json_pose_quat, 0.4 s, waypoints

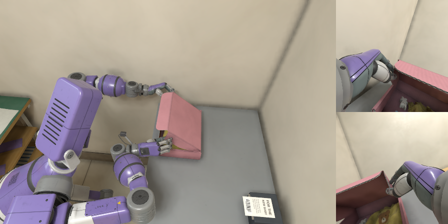R 513 160 143, 77 57 -27, 62 -59 51, 14, tips 18 32 125, 18 64 127, 4 57 123, -13 60 121. L 554 422 149, 74 -50 -45, -67 -61 -43, 0, tips 17 -41 124, 20 -60 127, 4 -52 123, -12 -48 121. Base. Camera 480 -444 1002, 4 67 -74, 100 -5 1
{"right": {"position": [0.513, 0.160, 0.143], "rotation": [0.023, -0.658, -0.450, -0.604], "gripper": 0.014, "thumb": [0.018, 0.032, 0.125], "index": [0.018, 0.064, 0.127], "middle": [0.004, 0.057, 0.123], "ring": [-0.013, 0.060, 0.121]}, "left": {"position": [0.554, 0.422, 0.149], "rotation": [0.026, 0.726, -0.442, 0.526], "gripper": 0.000, "thumb": [0.017, -0.041, 0.124], "index": [0.020, -0.060, 0.127], "middle": [0.004, -0.052, 0.123], "ring": [-0.012, -0.048, 0.121]}, "base": [0.000, 0.000, 0.000]}

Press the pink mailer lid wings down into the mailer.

{"right": {"position": [0.511, 0.163, 0.138], "rotation": [0.027, -0.651, -0.468, -0.598], "gripper": 0.000, "thumb": [0.013, 0.051, 0.118], "index": [0.020, 0.042, 0.118]}, "left": {"position": [0.554, 0.416, 0.144], "rotation": [0.034, 0.718, -0.456, 0.525], "thumb": [0.008, -0.061, 0.115], "index": [0.020, -0.035, 0.117], "middle": [0.005, -0.045, 0.120], "ring": [-0.012, -0.049, 0.121]}}
